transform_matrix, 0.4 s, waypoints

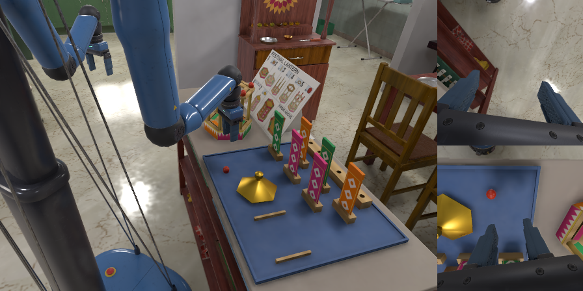R 449 -241 946, 7 -4 -100, 55 84 0, 42. L 482 418 1041, 0 0 -100, 0 100 0, 94. Base. Camera -376 -631 1535, 72 38 -57, 49 -87 3
right matrix: -0.835 0.547 0.065 0.449 0.545 0.837 -0.037 -0.241 -0.075 0.005 -0.997 0.946; gripper: 0.042
left matrix: -1.000 0.000 0.000 0.482 0.000 1.000 -0.001 0.418 0.000 -0.001 -1.000 1.041; gripper: 0.094
base: 0.000 0.000 0.000

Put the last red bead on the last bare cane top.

right matrix: -0.933 0.347 0.098 0.398 0.345 0.938 -0.037 -0.254 -0.104 -0.001 -0.995 0.865
left matrix: -1.000 0.000 0.000 0.482 0.000 1.000 0.000 0.418 0.000 0.000 -1.000 1.041
